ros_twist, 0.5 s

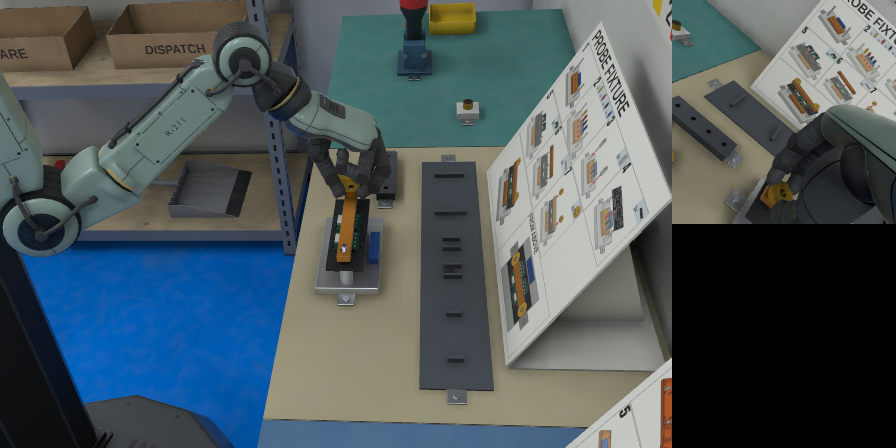R 454 288 88, 0 1 -100, 92 39 0, 13, tips 12 40 148, 32 70 150, 7 74 150, -13 52 68. Camera 841 -586 771, -34 71 -62, 92 37 -8

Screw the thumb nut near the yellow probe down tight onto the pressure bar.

twist: {linear: {x: 0.001, y: 0.001, z: 0.000}, angular: {x: 0.01, y: 0.01, z: -0.63}}
gripper: {position: 0.000}
thumb: {thumb_x: 0.005, thumb_y: 0.000, thumb_z: -0.002}
index: {index_x: -0.001, index_y: -0.001, index_z: -0.002}
middle: {middle_x: 0.000, middle_y: 0.000, middle_z: 0.000}
ring: {ring_x: 0.000, ring_y: 0.000, ring_z: 0.000}
